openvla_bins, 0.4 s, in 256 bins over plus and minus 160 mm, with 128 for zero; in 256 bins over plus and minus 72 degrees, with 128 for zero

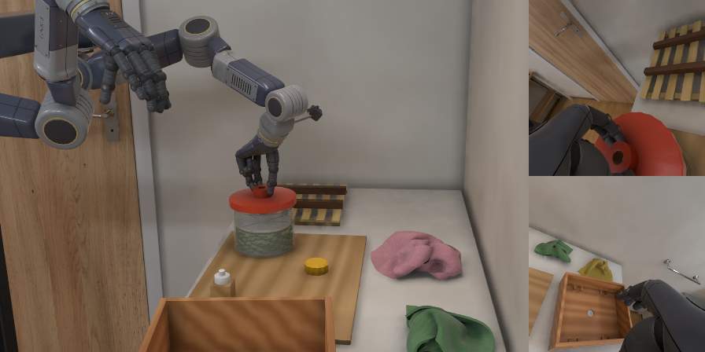R -201 -117 1111, 3 96 28, 85 13 -52, 96, tips 15 -12 123, 21 106 124, 4 106 125, -13 107 122, -28 104 102. L -4 24 1636, 3 96 28, 60 20 -77, 33, tips 16 -21 124, 24 -68 126, 7 -69 126, -10 -43 56, -22 -42 51. Base. Camera 639, -3 -96 -28

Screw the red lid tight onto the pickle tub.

128 128 128 128 128 128 255 128 128 128 128 128 128 128 128 128 128 128 128 128 128 128 129 136 131 128 128 128 48 128 128 128 128 128 128 128 128 128 128 128 128 128 128 128 128 128 128
